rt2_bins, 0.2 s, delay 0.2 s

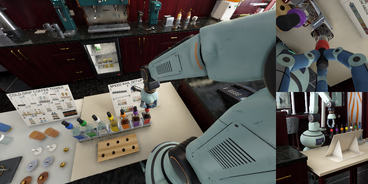R 289 6 1058, 0 0 -100, 22 -98 0, 11, tips 0 -12 145, 12 5 145, -13 8 145. Base. Camera 40 179 1552, 58 -26 -77, -41 -91 0

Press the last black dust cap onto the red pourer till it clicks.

0 128 127 126 128 128 128 234 128 116 134 143 135 136 113 137 136 128 128 128
